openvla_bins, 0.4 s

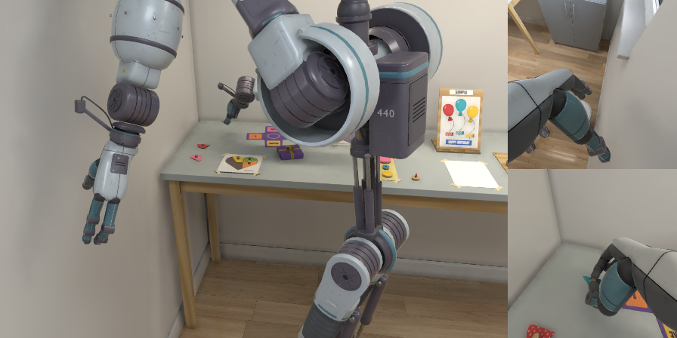R -118 -207 1980, -42 76 49, 21 -45 87, 0, tips 25 45 133, 27 72 135, 9 55 82. L -358 88 979, -55 62 56, -28 -76 58, 119, tips 21 14 152, 30 -130 154, 6 -130 154. Base. Camera 788, -2 -89 -45

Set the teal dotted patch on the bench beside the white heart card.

126 147 84 130 177 153 1 128 129 127 128 127 127 128 128 127 128 128 128 128 128 128 255 128 128 128 128 128 128 128 128 128 128 128 128
